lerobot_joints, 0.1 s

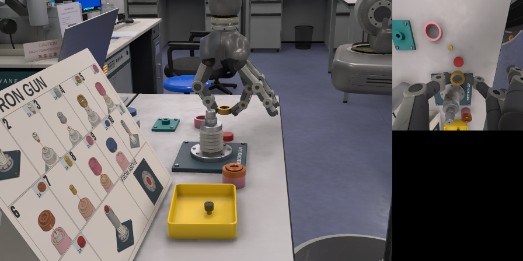R joints -6 34 54 110 -52 63 -126, 388 382 89, 0 0 -100, -99 -12 0, 28, tips 0 -27 176, 30 112 167, 0 25 178, -30 112 167. Torso joints 738. Camera 109 1430 427, 30 -89 -34, -95 -31 -2
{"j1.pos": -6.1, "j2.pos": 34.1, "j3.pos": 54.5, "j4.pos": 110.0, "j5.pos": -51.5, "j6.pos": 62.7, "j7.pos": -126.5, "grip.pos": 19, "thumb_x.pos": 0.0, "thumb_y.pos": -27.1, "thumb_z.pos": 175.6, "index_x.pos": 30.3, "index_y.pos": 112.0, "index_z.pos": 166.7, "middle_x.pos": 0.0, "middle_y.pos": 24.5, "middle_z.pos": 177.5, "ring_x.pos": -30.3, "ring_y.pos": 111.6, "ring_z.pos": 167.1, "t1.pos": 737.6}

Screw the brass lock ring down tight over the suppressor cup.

{"j1.pos": -9.2, "j2.pos": 35.1, "j3.pos": 56.2, "j4.pos": 102.9, "j5.pos": -52.8, "j6.pos": 70.8, "j7.pos": -137.1, "grip.pos": 9, "thumb_x.pos": 0.0, "thumb_y.pos": -22.6, "thumb_z.pos": 174.6, "index_x.pos": 30.3, "index_y.pos": 103.9, "index_z.pos": 171.7, "middle_x.pos": 0.0, "middle_y.pos": 17.5, "middle_z.pos": 175.5, "ring_x.pos": -30.3, "ring_y.pos": 103.5, "ring_z.pos": 172.1, "t1.pos": 737.5}
